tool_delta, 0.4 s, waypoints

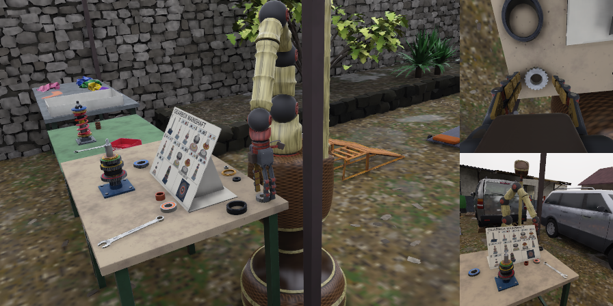R 78 636 1278, 1 100 1, -43 -1 90, 75. Base. Camera 670, -3 35 94, 100 7 0

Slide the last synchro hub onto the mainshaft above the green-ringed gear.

R499501509500500500491 B500500500
